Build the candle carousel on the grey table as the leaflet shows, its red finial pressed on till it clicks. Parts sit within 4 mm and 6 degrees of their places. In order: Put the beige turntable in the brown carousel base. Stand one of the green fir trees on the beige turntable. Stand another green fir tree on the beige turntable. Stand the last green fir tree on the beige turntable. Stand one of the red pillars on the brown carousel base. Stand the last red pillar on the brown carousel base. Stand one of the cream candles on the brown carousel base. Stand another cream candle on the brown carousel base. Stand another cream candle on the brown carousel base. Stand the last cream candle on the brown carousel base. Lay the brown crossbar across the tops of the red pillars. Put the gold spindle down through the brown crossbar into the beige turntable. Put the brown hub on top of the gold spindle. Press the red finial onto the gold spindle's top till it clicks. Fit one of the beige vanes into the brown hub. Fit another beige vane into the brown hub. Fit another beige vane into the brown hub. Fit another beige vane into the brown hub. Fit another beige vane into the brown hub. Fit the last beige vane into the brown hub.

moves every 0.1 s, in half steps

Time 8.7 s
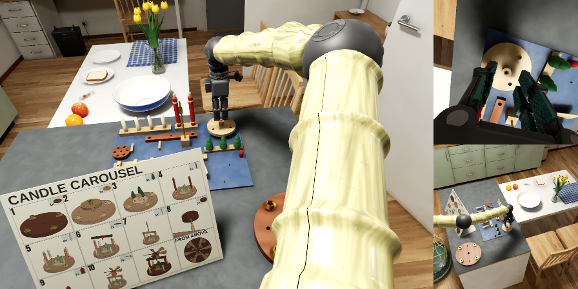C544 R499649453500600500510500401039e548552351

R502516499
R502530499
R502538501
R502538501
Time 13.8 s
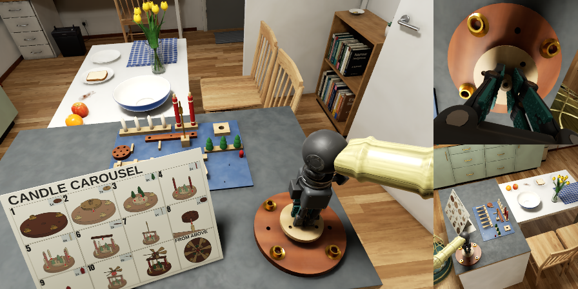C544 R551655346500600500499500400016e630557264

R499510502
R498510499
R498508499
R499508498
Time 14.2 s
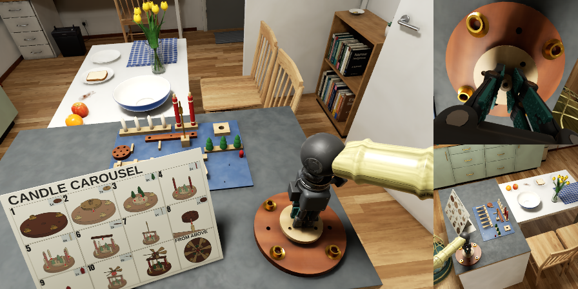C544 R551657346501600500499500400016e629557265

R499508498
R498508499
R498510499
R498510499
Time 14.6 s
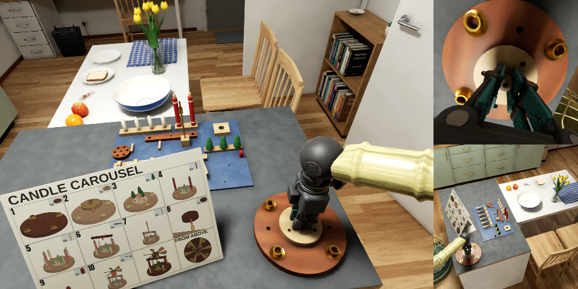C544 R551659346501600501499501400016e629557266

R500508500
R500508500
R498508499
hold
